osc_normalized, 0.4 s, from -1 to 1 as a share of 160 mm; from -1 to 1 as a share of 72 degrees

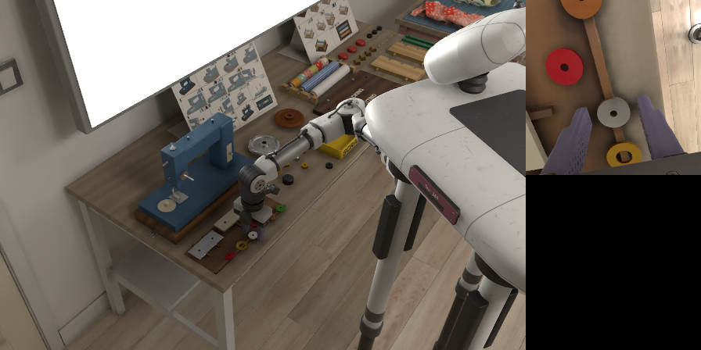R 533 324 20, -1 0 -100, -86 -50 0, 44. Base. Camera -520 745 1266, 69 -29 -66, -39 -92 0

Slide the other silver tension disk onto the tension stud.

[0.000, 0.001, -0.006, 0.000, 0.000, 0.000, 0.29, 0.000, 0.000, 0.000]
